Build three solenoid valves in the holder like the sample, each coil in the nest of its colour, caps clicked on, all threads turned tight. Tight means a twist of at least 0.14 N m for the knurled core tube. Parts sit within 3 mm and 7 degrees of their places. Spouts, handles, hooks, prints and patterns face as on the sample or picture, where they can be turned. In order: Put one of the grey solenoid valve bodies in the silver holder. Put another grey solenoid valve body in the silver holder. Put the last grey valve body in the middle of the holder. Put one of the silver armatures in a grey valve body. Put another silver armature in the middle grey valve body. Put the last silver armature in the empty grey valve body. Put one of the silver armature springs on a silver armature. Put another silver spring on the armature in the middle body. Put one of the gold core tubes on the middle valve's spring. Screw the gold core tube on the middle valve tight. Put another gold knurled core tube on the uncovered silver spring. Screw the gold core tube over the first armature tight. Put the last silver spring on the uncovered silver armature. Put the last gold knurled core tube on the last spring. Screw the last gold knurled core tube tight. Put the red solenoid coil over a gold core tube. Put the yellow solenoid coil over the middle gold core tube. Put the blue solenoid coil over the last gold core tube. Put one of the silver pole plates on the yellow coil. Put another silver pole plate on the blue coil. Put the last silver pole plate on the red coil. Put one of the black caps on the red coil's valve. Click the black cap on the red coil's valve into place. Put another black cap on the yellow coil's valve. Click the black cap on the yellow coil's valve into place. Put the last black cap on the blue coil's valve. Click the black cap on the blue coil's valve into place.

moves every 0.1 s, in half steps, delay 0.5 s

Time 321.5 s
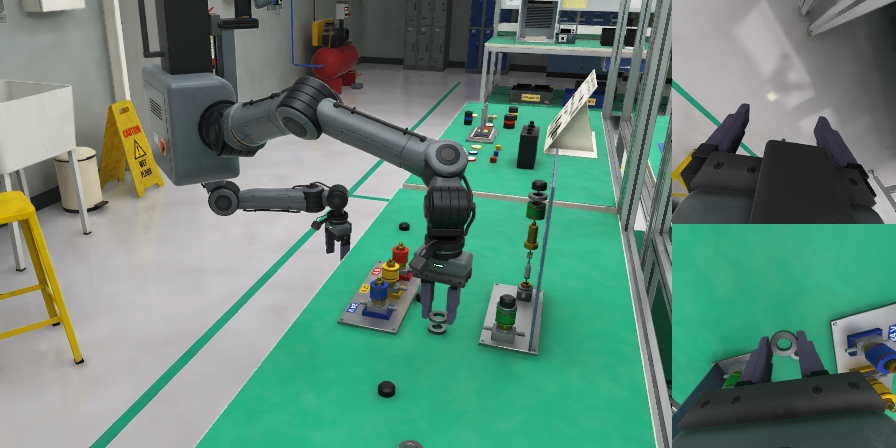C524 R546654495500600499411501545036e485569540 L502735717500600500545500411094e412680716

R466496597
R467500595
R471504590
R477510572
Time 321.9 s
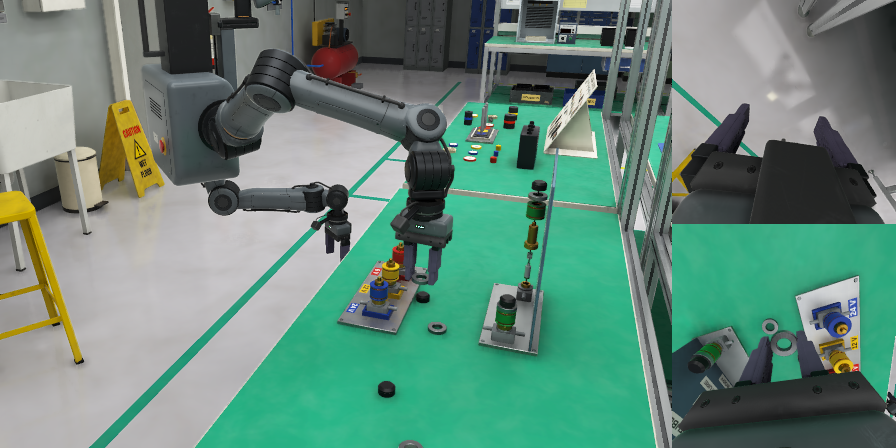C524 R539645513500600499411501546036e471556538 L502735717500600500545500411094e412679716

R483516551
R492516528
R498512511
hold
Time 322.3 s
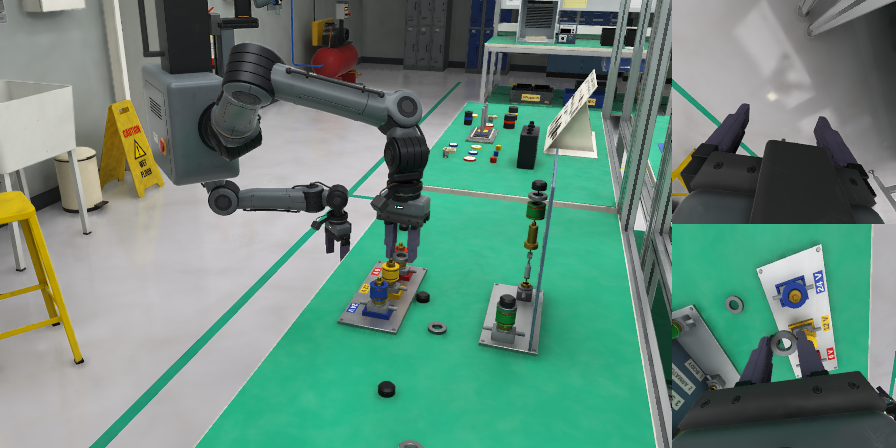C524 R532644533500600499411500546036e460553536 L502735717500600500545500411094e412679716

R500502500
hold
hold
R500510500
